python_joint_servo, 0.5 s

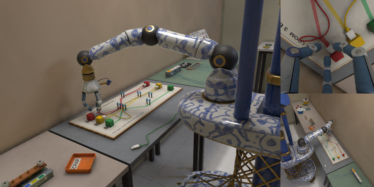R joints 0 71 53 58 -51 75 -63, 610 231 64, -6 -2 -100, -33 95 0, 30, tips 0 -23 146, 20 12 147, -20 12 146. Torso joints 449. Base. Camera -210 951 547, 55 -75 -37, -82 -57 -6
arm.servo_j([-0.006, 1.241, 0.920, 1.020, -0.891, 1.305, -1.108])
arm.gripper.move(0.030)
arm.move_thumb(0.000, -0.023, 0.146)
arm.move_index(0.020, 0.012, 0.147)
arm.move_middle(-0.020, 0.012, 0.146)
torso.move(0.449)
base.move(0.000, 0.000, 0.000)

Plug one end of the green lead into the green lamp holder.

arm.servo_j([0.360, 0.935, 0.907, 1.654, -0.949, 0.785, -0.562])
arm.gripper.move(0.031)
arm.move_index(0.020, 0.011, 0.147)
arm.move_middle(-0.021, 0.012, 0.146)
base.move(0.000, 0.000, -0.001)
